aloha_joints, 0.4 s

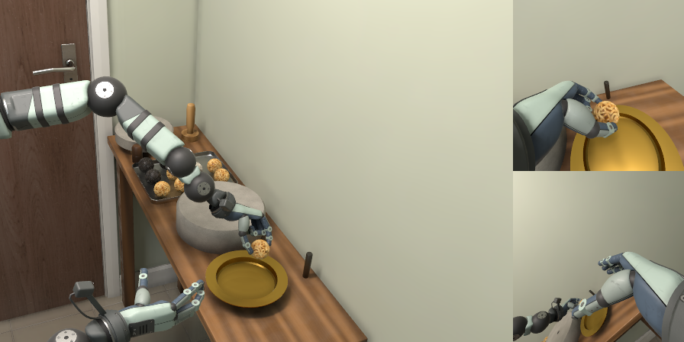R joints 141 59 -5 121 -53 6 3, 515 -218 290, 32 95 5, 95 -31 -3, 81, tips 13 -10 103, 18 89 104, 3 90 105, -11 90 102. L joints 105 14 44 69 24 15 17, 718 93 111, 34 -51 -79, -84 -54 -1, 28, tips 13 -10 104, 13 -64 105, 5 -38 56, -8 -35 49. Torso joints 675. Base. Camera 520 -959 974, 14 84 -52, 99 -10 9
[1.826, 0.241, 0.774, 1.202, 0.425, 0.258, 0.305, 0.34, 0.013, -0.010, 0.104, 0.013, -0.064, 0.105, 0.005, -0.038, 0.056, -0.008, -0.035, 0.049, 2.467, 1.025, -0.082, 2.108, -0.931, 0.110, 0.052, 1.00, 0.013, -0.010, 0.103, 0.018, 0.089, 0.104, 0.003, 0.090, 0.105, -0.011, 0.090, 0.102, 0.675, 0.000, 0.000, 0.000]

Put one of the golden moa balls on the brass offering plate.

[1.710, 0.079, 0.782, 0.983, 0.409, 0.199, 0.294, 0.15, 0.012, -0.017, 0.104, 0.014, -0.058, 0.105, 0.005, -0.038, 0.056, -0.008, -0.034, 0.050, 2.468, 1.024, -0.082, 2.109, -0.931, 0.111, 0.050, 1.00, 0.013, -0.010, 0.103, 0.018, 0.089, 0.104, 0.003, 0.090, 0.105, -0.011, 0.090, 0.102, 0.675, 0.000, 0.000, 0.000]
